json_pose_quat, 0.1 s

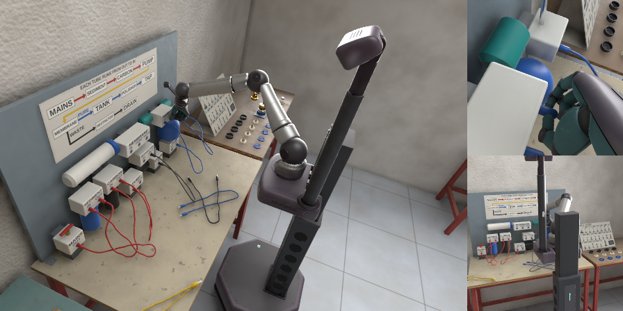R 711 -137 280, 36 31 -88, -5 -94 -34, 0, tips 14 40 103, 18 62 107, 6 45 62, -10 43 56, -22 42 51. Base. Camera 44 1063 1161, 19 -76 -62, -93 -35 14
{"arm": {"position": [0.711, -0.137, 0.280], "rotation": [0.168, -0.968, 0.055, -0.177], "gripper": 0.000, "thumb": [0.014, 0.040, 0.103], "index": [0.018, 0.062, 0.107], "middle": [0.006, 0.045, 0.062], "ring": [-0.010, 0.043, 0.056], "little": [-0.022, 0.042, 0.051]}, "base": [0.000, 0.000, 0.000]}

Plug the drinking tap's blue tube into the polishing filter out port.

{"arm": {"position": [0.719, -0.136, 0.284], "rotation": [0.168, -0.968, 0.049, -0.179], "thumb": [0.023, 0.065, 0.083], "index": [0.026, 0.029, 0.082], "middle": [0.006, 0.045, 0.063]}}
